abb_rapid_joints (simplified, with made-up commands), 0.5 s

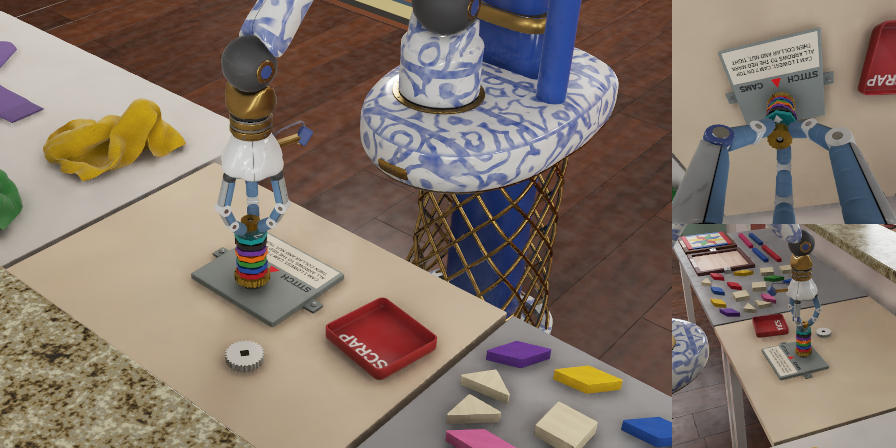R joints -9 33 -10 105 8 42 -54, 521 13 126, 1 1 -100, 66 75 1, 21, tips 0 -20 145, 11 7 144, -19 11 146. Torso joints 489. Base. Camera 1387 924 980, -62 -54 -56, -66 75 2
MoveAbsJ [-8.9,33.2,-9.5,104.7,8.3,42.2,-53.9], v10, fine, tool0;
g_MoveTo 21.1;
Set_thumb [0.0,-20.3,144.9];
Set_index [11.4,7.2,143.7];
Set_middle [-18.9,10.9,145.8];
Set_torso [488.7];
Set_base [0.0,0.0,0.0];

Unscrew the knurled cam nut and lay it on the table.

MoveAbsJ [3.1,32.9,5.2,104.5,-3.9,42.0,-101.5], v150, fine, tool0;
g_MoveTo 5.8;
Set_thumb [0.0,0.0,134.2];
Set_index [-4.3,-2.7,133.3];
Set_middle [6.7,-10.2,126.8];
Set_base [0.1,-0.1,0.0];
